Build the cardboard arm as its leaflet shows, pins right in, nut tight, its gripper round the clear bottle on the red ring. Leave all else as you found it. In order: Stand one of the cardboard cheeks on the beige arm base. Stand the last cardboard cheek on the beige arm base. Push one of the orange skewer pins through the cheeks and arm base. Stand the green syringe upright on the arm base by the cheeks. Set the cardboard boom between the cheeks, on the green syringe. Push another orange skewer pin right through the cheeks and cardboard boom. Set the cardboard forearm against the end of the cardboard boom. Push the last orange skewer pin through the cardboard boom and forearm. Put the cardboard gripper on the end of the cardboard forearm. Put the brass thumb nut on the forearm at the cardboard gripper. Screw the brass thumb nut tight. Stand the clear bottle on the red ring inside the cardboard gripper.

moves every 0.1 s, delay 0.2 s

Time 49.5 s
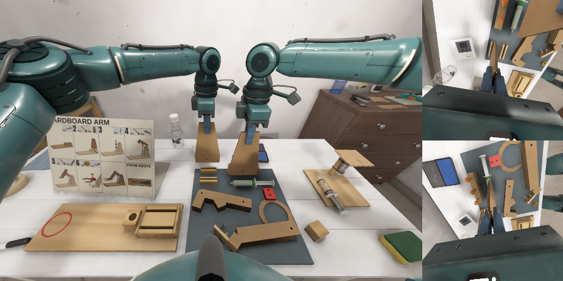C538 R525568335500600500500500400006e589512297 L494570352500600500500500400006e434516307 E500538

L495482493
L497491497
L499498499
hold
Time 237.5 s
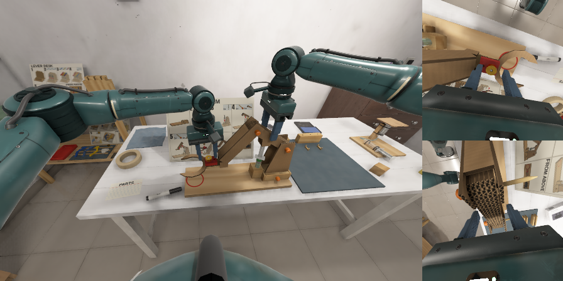C538 R546569350502600501486499599060e597524296 L495592342507600499402507484044e423532309 E500538

R508483518503517513500 L463474489e465484485
R509489522504520516500 L457477488e460490482
R509492523504520516500 L455478487e459493479
R510492523504519516500 L454479487e461494477
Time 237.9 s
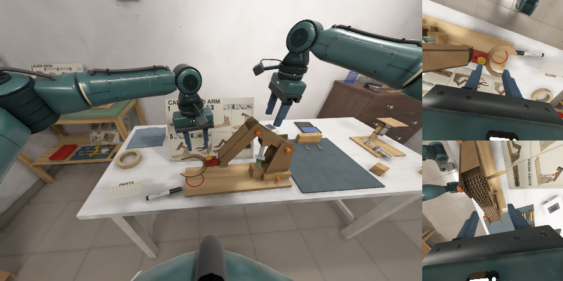C538 R548558355490599505502495600064e598521295 L485578339507600500402507484044e413525305 E500538

R510492523504519515500 L455479487e464496476
R511492523504520515500 L455479487e466497474
R510493522504520515505 L455479487e468498473
R510493521504518514500 L454478487e470500472
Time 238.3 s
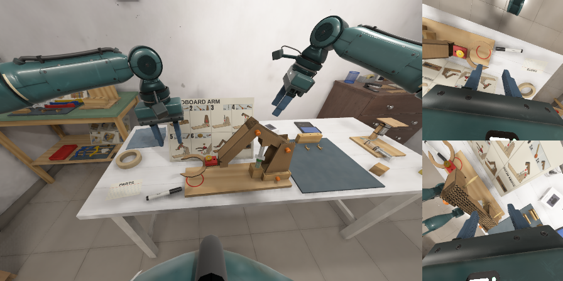C538 R553554365470594517533494594064e603524293 L465569333507600500402507484044e396522295 E500538

R508493518504514512500 L454478487e472501471
R506495512503510508497 L455479487e475502471
R504497508501507506500 L456479487500500500500e478502472
R502499505501504503500 L460482488e482503475
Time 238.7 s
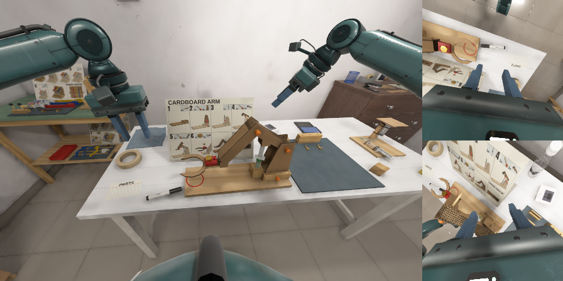C538 R557551374457585531557499582069e606527290 L445559328507600500402507484044e383522282 E500538

R501500502 L466484490e487502480
L475488493e492501486
L484492496
L492497498
